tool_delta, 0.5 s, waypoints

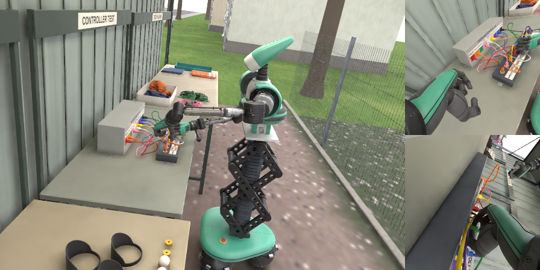R -112 752 1896, -95 27 13, -16 -9 -98, 2, tips 18 35 106, 18 57 108, 7 46 62, -10 43 56, -23 42 51. L -96 608 1459, 17 95 26, 84 0 -54, 12, tips 18 -28 107, 18 -66 108, 6 -44 74, -10 -40 66, -21 -39 60. Base. Camera 1646, 5 36 93, 99 -13 0

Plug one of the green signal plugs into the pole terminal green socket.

R508500504500501500498t501516491i503483489m500500499r500501498l501500500 L500500500500500500499t500500500i500499500m500500500r500500500l500500500 B500500500
